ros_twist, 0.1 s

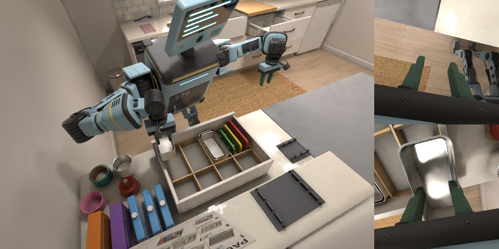R 350 -284 202, 0 0 -100, -22 -98 0, 40. L 300 390 196, 0 0 -100, -14 -99 0, 41. Base. Camera 825 -419 802, -60 32 -73, 52 85 -6

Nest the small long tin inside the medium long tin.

right_twist: {linear: {x: 0.062, y: 0.222, z: -0.022}, angular: {x: -0.01, y: -0.02, z: 0.07}}
right_gripper: {position: 0.043}
left_twist: {linear: {x: 0.000, y: 0.000, z: 0.000}, angular: {x: 0.00, y: 0.00, z: 0.00}}
left_gripper: {position: 0.041}
cmd_vel: {linear: {x: 0.000, y: 0.000}, angular: {z: 0.00}}
